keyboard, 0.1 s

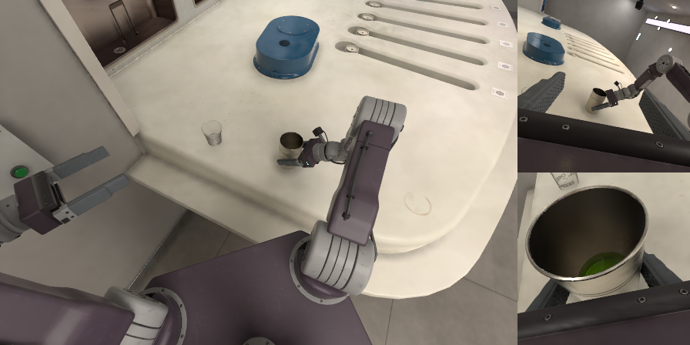R 112 721 564, -68 60 42, 52 0 85, 85. L -301 374 261, 73 7 68, 68 -18 -71, 110. Camera 768, 0 84 55, 100 0 0

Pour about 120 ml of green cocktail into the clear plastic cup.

R> r2 w1 x10
